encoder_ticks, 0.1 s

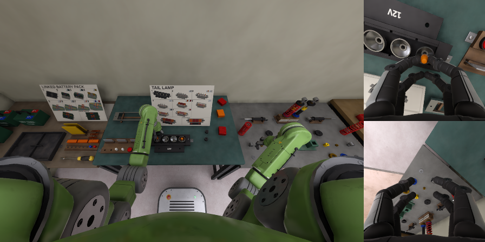R joints 45 -12 35 95 127 139 43, 356 -475 126, 11 -11 -99, 78 63 1, 37, tips 18 -27 147, 18 27 147, -18 27 147, -18 -27 147. L joints -4 -9 42 68 44 -126 -26, 485 172 55, 0 1 -100, -27 96 1, 11, tips 18 13 146, 18 -14 146, -18 -6 144, -18 7 143. Torso joints 835. Base. Head 0 57. Camera 103 -1 819, 54 0 -84, 0 -100 0
2563,1906,2451,3124,3490,3629,2533,37,18,-27,147,18,27,147,-18,27,147,-18,-27,147,2004,1951,2526,2816,2548,617,1750,11,18,13,146,18,-14,146,-18,-6,144,-18,7,143,835,0,0,2048,2047,2696

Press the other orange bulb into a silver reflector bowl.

2563,1906,2451,3124,3490,3629,2533,37,18,-27,147,18,26,147,-18,27,147,-18,-27,147,2005,1947,2524,2821,2545,622,1747,0,18,4,143,18,1,141,-18,-2,141,-18,2,141,835,0,0,2048,2048,2694
